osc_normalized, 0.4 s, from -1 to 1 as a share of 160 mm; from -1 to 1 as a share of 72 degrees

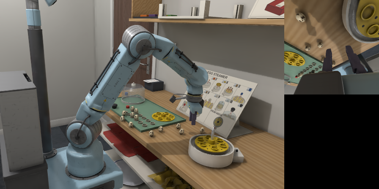R 514 -135 110, 0 0 -100, -53 -85 0, 34. Base. Camera -207 -810 514, 53 80 -30, 84 -54 4

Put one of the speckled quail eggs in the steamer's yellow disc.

[0.049, 0.390, -0.252, 0.001, 0.004, 0.021, 0.06, 0.000, 0.000, 0.000]
